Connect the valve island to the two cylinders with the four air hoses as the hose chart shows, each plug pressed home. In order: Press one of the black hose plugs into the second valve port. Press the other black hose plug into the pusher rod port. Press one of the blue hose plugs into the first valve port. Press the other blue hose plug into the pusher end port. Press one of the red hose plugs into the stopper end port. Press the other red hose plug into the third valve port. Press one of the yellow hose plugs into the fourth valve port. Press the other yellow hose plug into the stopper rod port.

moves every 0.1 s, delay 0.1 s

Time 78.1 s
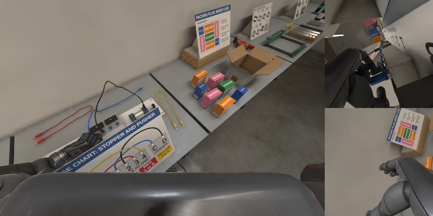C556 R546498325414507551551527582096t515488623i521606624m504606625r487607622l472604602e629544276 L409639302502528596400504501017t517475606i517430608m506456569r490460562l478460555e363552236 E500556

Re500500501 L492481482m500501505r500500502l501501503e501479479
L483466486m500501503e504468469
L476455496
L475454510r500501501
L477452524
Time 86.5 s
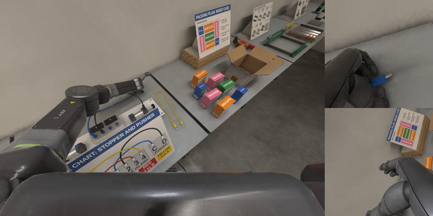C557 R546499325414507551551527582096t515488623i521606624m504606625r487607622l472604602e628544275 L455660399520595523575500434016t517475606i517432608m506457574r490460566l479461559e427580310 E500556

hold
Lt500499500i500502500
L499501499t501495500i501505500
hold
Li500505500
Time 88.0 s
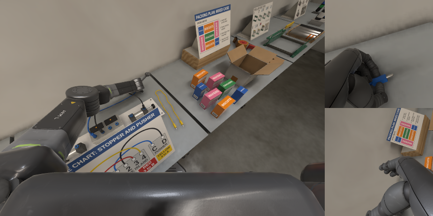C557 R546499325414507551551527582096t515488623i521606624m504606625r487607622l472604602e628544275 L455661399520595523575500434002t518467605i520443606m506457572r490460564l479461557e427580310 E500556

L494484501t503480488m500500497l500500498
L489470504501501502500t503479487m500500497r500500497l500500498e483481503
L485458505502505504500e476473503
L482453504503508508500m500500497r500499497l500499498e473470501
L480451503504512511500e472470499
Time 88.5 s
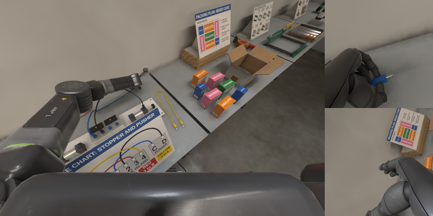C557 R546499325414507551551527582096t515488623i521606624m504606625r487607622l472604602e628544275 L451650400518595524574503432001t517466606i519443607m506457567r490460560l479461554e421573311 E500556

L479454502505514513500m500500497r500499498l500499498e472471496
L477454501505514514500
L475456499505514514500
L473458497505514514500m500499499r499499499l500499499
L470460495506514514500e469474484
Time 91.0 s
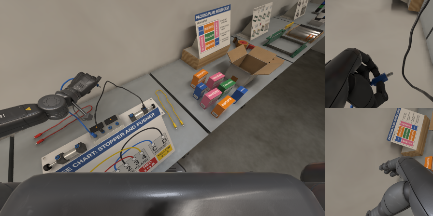C557 R546498325414507551551527582096t515488623i521606624m504606625r487607622l472604602e629544276 L415598353474557578429543445002t520466606i519443607m506455562r490457556l478458551e363551247 E500556

L546505482505514514500e503499520
L545510482505514514500
L542515481506515514500
L538524481505515514500
L532530481505514514500
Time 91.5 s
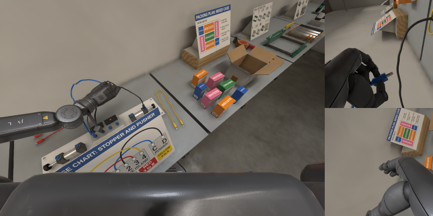C557 R546498325414507551551527582096t515488623i521606624m504606625r487607622l472604602e629544276 L438601344483544588409527469002t520466606i519443607m506455562r490457556l478458551e365551256 E500556

L526536482505514514500e507518518
L520540483505514514500e506522512
L514541486504513512500e508521512
L509539489503510509500e507515513
L505532493502506506500
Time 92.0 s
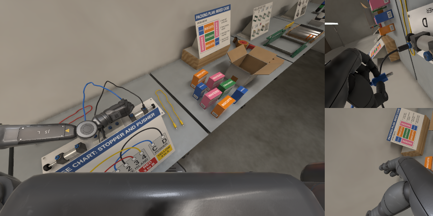C557 R546498325414507551551527582096t515488623i521606624m504606625r487607622l472604602e629544276 L451617336494534594401507492002t520466606i519443607m506455562r490457556l478458551e368560265 E500556

L502524497501503503500t501480486i503519489
L501515499
hold
hold
hold
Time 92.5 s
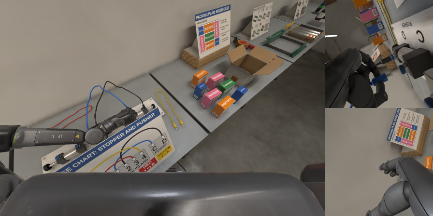C557 R546499325414507551551527582096t515488623i521606624m504606625r487607622l472604602e629544276 L453630334500531595400500500001t519465606i519443607m506455562r490457556l478458551e371565269 E500556

hold
hold
L500500501
hold
hold
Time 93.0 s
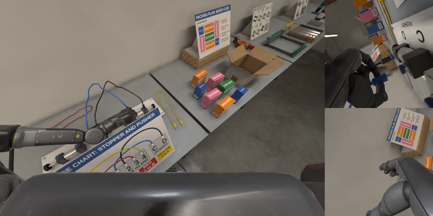C557 R546499325414507551551527582096t515488623i521606624m504606625r487607622l472604602e629544276 L453630334500531595400500500001t519465606i519443607m506455562r490457556l478458551e371565269 E500556

hold
hold
hold
hold
L500505501502500498500
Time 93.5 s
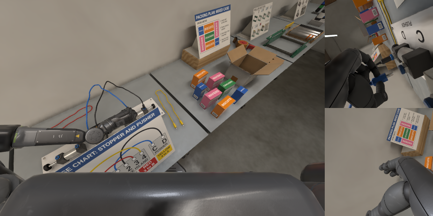C557 R546499325414507551551527582096t515488623i521606624m504606625r487607622l472604602e629544276 L453631334500531595400500500001t519465606i519443607m506455562r490457556l478458551e371565269 E500556

L500509500503499496500
L500509499
L500505500501500499500
L500504500
L500504500
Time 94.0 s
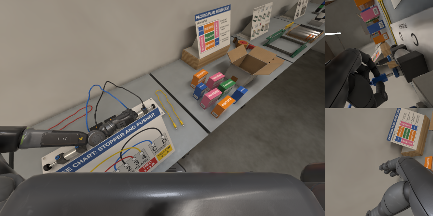C557 R546499325414507551551527582096t515488623i521606624m504606625r487607622l472604602e629544276 L453634334500528596400503499001t519465606i519443607m506455562r490457556l478458551e372568270 E500556

L500503500
L500503500
hold
hold
hold
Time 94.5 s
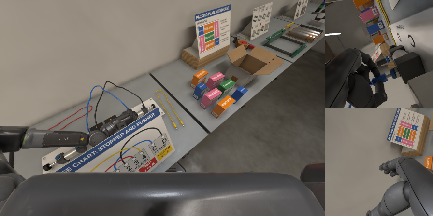C557 R546499325414507551551527582096t515488623i521606624m504606625r487607622l472604602e629544276 L453635334500528596400503499001t518465606i519443608m506455562r490457556l478458551e373569270 E500556

L499504500500500499500
L499507500500500498500t503477483i504522485
L498509500500500497500t504476482i505523484
L497510500499500497500
L498510500499500497500
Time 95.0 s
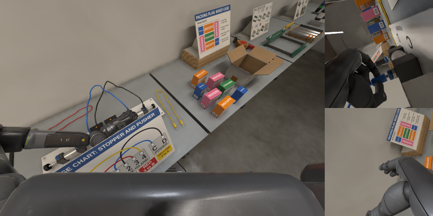C556 R546499325414507551551527582096t515488623i521606624m504606625r487607622l472604602e629544276 L453637334501527596400507499001t517465605i518442608m506455562r490457556l478458551e373570271 E500556

L499511501499500498500
L498511501499500499500
L497511502499500499500
L495511501t506479486i506524482
L494510499
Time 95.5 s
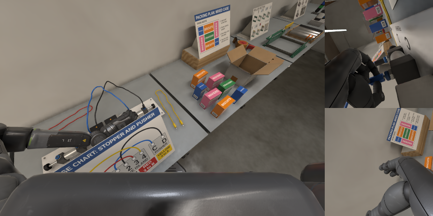C556 R546499325414507551551527582096t515488623i521606624m504606625r487607622l472604602e628544276 L453638335502527596401511499000t514463603i518442608m506455562r490457556l478458551e373571272 E500556

L494510497
L495510496
L498508496
L499507496
L500507498
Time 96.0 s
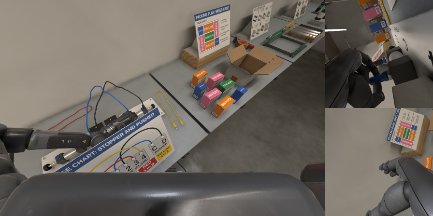C557 R546499325414507551551527582096t515488623i521606624m504606625r487607622l472604602e628544276 L452639334502527596401511499000t514463604i518442608m506455562r490457556l478458551e373572271 E500556

L501507499
L500507501
L498507501
L497506500
L497506499
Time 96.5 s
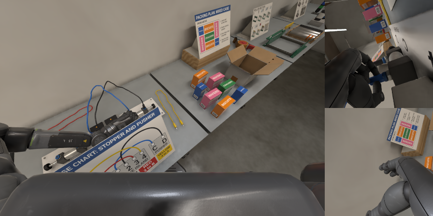C556 R546499325414507551551526582096t515488623i521606624m504606625r487607622l472604602e629544276 L453639335502527596401511499000t514463603i518442608m506455562r490457556l478458551e374572272 E500556

hold
hold
hold
L499503500499500503500
L500500500499500506500
L500498500500500505500
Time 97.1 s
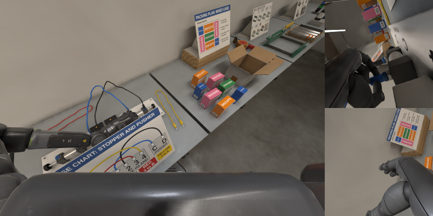C556 R546499325414507551551527582096t515488623i521606624m504606625r487607622l472604602e628544276 L452639335502527596400510499000t515463604i518442608m506455562r490457556l478458551e374572271 E500556

L500497500
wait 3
L500499500t502488494i503514492
L500500501t499500500i500501500
Lt500501500i500499500
Lt500502500
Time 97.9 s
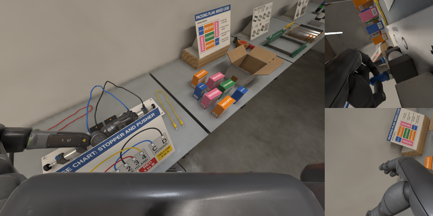C557 R546499325414507551551527582096t515488623i521606624m504606625r487607622l472604602e629544276 L453638334501527596400505499001t516464604i518441609m506455562r490457556l478458551e373571271 E500556

Lt501502500i500499499
Lt501503500i500499499
Lt500509502i499492499m500501504r500502504l500501503
Lt501512502i499490499m500502507r500501503
Lt500508502i499493500m500501508r500502507l501502506
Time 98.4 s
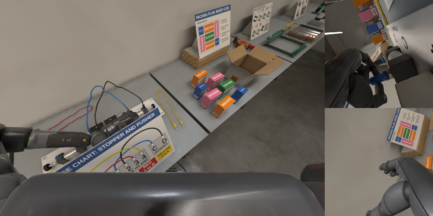C557 R546499325414507551551527582096t515488623i521606624m504606625r487607622l472604602e629544276 L453638335501527596400505499007t517469605i518438608m506455563r490457556l478459551e373571271 E500556

Lt501502500i500498500m500501507r500500504l501501503
Lt500498500m500500503r500500504l500500502
L499497496i500501500m500500504r500500502l500500502e499497500
L498493488m500499504r500500502e496494495
L496482482m500499504
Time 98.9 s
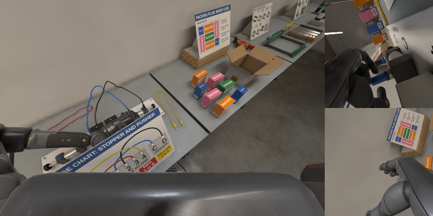C557 R546499325414507551551527582096t515488623i521606624m504606625r487607622l472604602e629544276 L453638334501527596400505499016t517475606i517431608m506457571r490459563l478460556e373571271 E500556

L493467482r500500502l500500502
L492455487m500500501r500501501
L492449493r500501501
L492451501m500500499l501500501
L491462509
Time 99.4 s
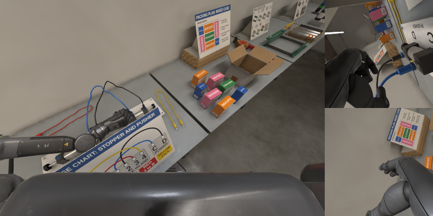C557 R546499325414507551551527582096t515488623i521606624m504606625r487607622l472604602e629544276 L450621327501528596400505499016t517474606i517431608m506456575r490459565l478461559e366561258 E500556

L490470515
L489472518
L489473516
L489472514
L489473512
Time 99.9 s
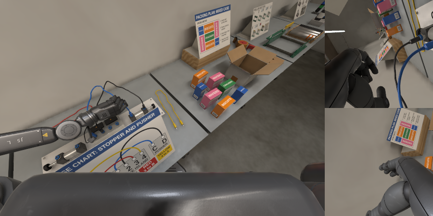C557 R546499325414507551551527582096t515488623i521606624m504606625r487607622l472604602e629544276 L444604333501528596400505499016t517474606i517431608m506456574r490460566l479461560e364554247 E500556

L489472512
L489471512
L489470510
L488469507
L488469505
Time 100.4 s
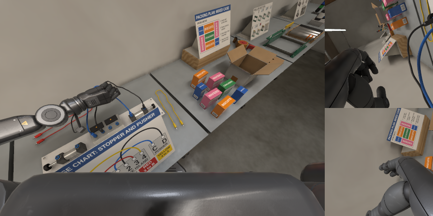C557 R546499325414507551551527582096t515488623i521606624m504606625r487607622l472604602e629544276 L439590339501528596400505499016t517474606i517431608m506456574r490460566l479461560e363551240 E500556

L488472502
L488474500
L488475498
L487475496
L480475489e504478471
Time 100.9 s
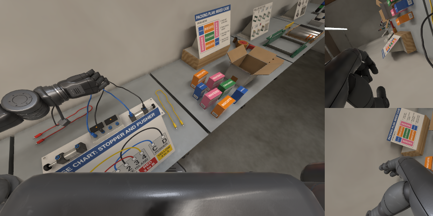C557 R546499325414507551551527582096t515488623i521606624m504606625r487607622l472604602e629544276 L432576339501528596400506500016t517474606i517431608m506456574r490460566l479461560e363546232 E500556

L472476482e507479460
L466481476e510483452
L463486476
L458497484
L450500493
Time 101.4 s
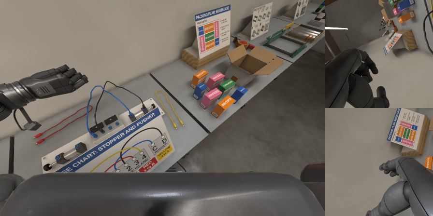C556 R546498325414507551551527582096t515488623i521606624m504606625r487607622l472604602e629544276 L418567330501527596400505499016t517474606i517431608m506456574r490460566l479461560e367537214 E500556

L445501498
L447501498
L452501497
L463501496
L479500498
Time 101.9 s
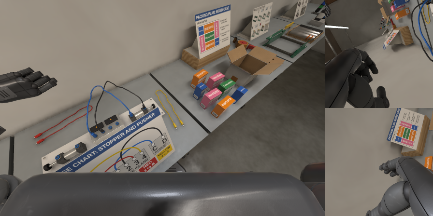C557 R546499325414507551551527582096t515488623i521606624m504606625r487607622l472604602e629544276 L393567326501527596400506500016t517474606i517431608m506456574r490460566l479461560e370537206 E500556

hold
hold
hold
hold
hold
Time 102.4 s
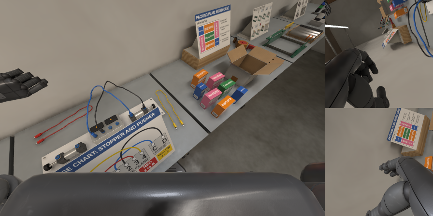C556 R546498325414507551551527582096t515488623i521606624m504606625r487607622l472604602e629544276 L387567326501527596400506499016t517474606i517431608m506456574r490460566l479461560e370537206 E500556

L502500503
hold
hold
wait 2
B500501504
B500502510
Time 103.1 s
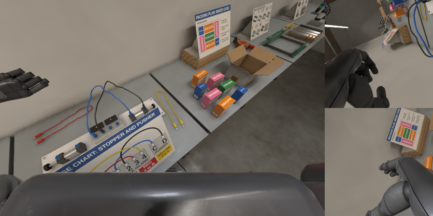C556 R546498325414507551551527582096t515488623i521606624m504606625r487607622l472604602e629544276 L388567326501527596400506499016t517474606i517431608m506456574r490460566l479461560e370537207 E500556

B500504518
B500505524
B499507531
B499509538
B500510544
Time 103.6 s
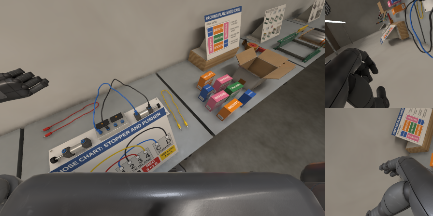C557 R546499325414507551551527582096t515488623i521606624m504606625r487607622l472604602e629544276 L388567326501527596400505499016t517474606i517431608m506456574r490460566l479461560e369537206 E500556

B500511550
B499512556
B499514561
B499515567
B499516571
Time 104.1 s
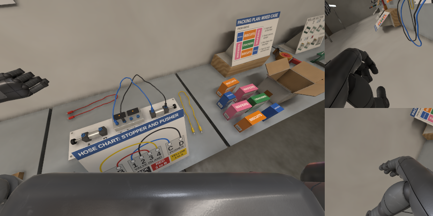C557 R546499325414507551551527582096t515488623i521606624m504606625r487607622l472604602e627544279 L388567326501527596400505499016t517474606i517431608m506456574r490460566l479461560e369537203 E500556

B498516574
B498517579
B499518581
B499519583
B498519585
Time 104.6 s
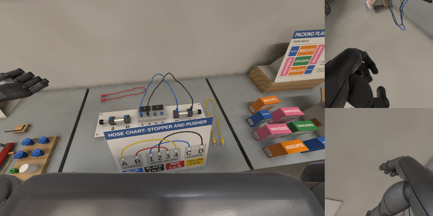C556 R546498325414507551551527582096t515488623i521606624m504606625r487607622l472604602e629544276 L388567326501527596400505499016t517474606i517431608m506456574r490460566l479461560e370537207 E500556

B498519586
B498519587
B498519587
B498519588
B498519586
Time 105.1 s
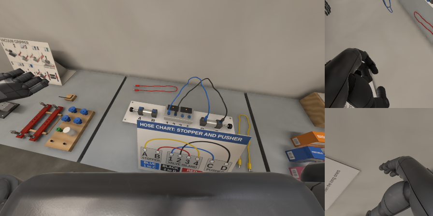C557 R546499325414507551551527582096t515488623i521606624m504606625r487607622l472604602e629544276 L388567326501527596400506499016t517474606i517431608m506456574r490460566l479461560e370537206 E500556

B498519585
B499518581
B499518581
B499517576
B499516572
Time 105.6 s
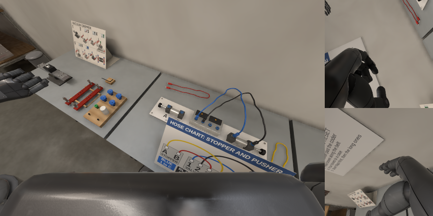C557 R546498325414507551551527582096t515488623i521606624m504606625r487607622l472604602e629544276 L388567326501527596400506499016t517474606i517431608m506456574r490460566l479461560e370537207 E500556

B499515568
B499514563
B499513558
B499512552
B499510546
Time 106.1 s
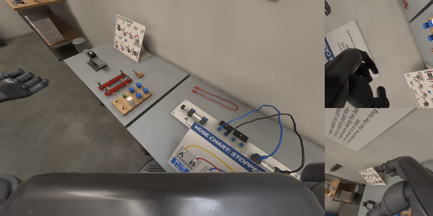C556 R546498325414507551551527582096t515488623i521606624m504606625r487607622l472604602e629544276 L388567326501527596400506499016t517474606i517431608m506456574r490460566l479461560e370537207 E500556

B499509541
B500508535
B500506528
B500504521
B500503514
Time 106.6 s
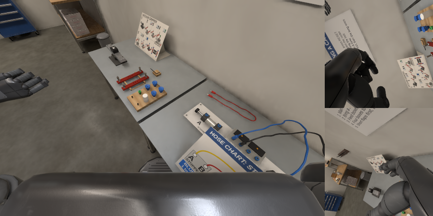C556 R546498325414507551551526582096t515488623i521606624m504606625r487607622l472604602e628544278 L388567326501527596400506499016t517474606i517431608m506456574r490460566l479461560e370537206 E500556

B500502507
hold
hold
hold
hold
hold
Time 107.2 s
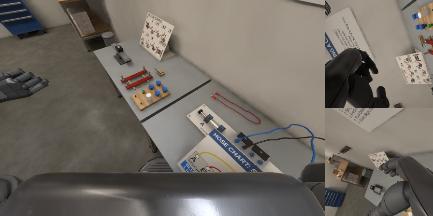C556 R546498325414507551551527582096t515488623i521606624m504606625r487607622l472604602e629544276 L388567326501527596400506499016t517474606i517431608m506456574r490460566l479461560e370537207 E500556

Rm500497500
Ri498500500m500480498r500487501l500497502
Ri496500500m500453483r500460494l502476507
Ri495500500m502444459r502439468l506444494
Rm502459454r503448451l507438465
Ri498500500m502483466r502474452l505460454
Rr501495473l502489463
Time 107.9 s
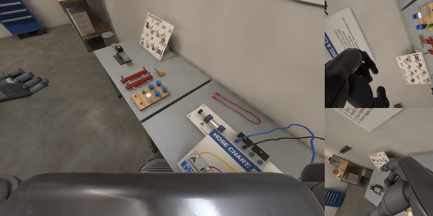C556 R546498325414507551551527582073t515488623i516605624m506547589r489546594l477549597e629544276 L388567326501527596400506499016t517474606i517431608m506456574r490460566l479461560e370537207 E500556

Rr500500490l500501487
Rt500501500i499499500r500500497l500502494
R506501507499500499500t500506501i499493501
R514504515498500497500t500512501i500489501
R522511525497500494500t500514500i500486499
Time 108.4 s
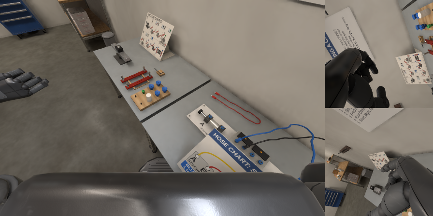C556 R546499326414508551551527582068t515490623i515603624m506543575r490540566l478539560e629544276 L388567326501527596400506499016t517474606i517431608m506456574r490460566l479461560e370537207 E500556

R528521531496500491500t500513496i500487492
R529531533495501490500t500512489i500486485
R528538532494501490500t500512484i501489485
R525542528495501490500t500509486i501490490
R523544526495501490500t501511492i502490496
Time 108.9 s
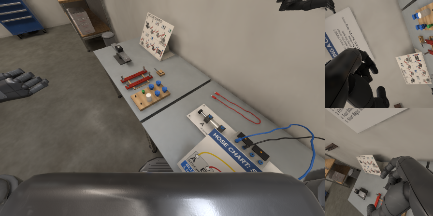C556 R557509338416522550555525580038t516509618i515581614m506543575r490540566l478539559e632550268 L388567326501527596400505499016t517474606i517431608m506456574r490460566l479461560e370537207 E500556

R521547524495501490500t501509498i501497500
R520547522494501490500t501510497i501493497m500500498r500500499l501500499
R519549521494500489500t500501500i500497500m500500499r500501500l501500500
R518549520495500489500t500500499
R517551520495501490500t500499501m500500501r500500501
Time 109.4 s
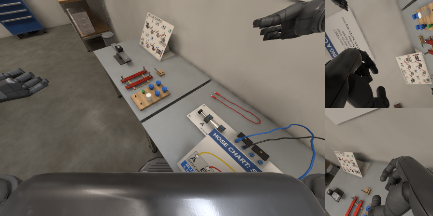C556 R569535351423543547560522577016t517525606i517569606m506543573r490540565l479539559e635554260 L388567326501527596400505499016t517474606i517431608m506456574r490460566l479461560e370537207 E500556

R516551519495501490500t501504499i501496499r500499500
R515552518494501489500t501513496i502487494m500500498r500500497l500500498e500505500
R514551517494501489500t500501500i500501500m500501500r500501500l500499500
R514551516495501490500i499504502m500500501r500500501l500500501
R513552516495501490500
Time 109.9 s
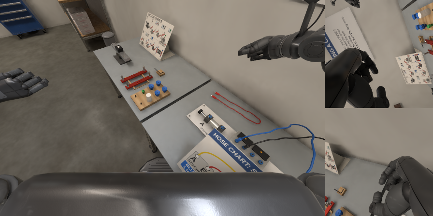C557 R578562360433561543564517575006t517531604i518561604m506543573r490540564l479539558e635556259 L388567326501527596400506499016t517474606i517431608m506456574r490460566l479461560e370537207 E500556

R514553515494501489500
R513553515494501489500i500501500
R512553514495501490500
R511553514495500490500
R511553513495500490500
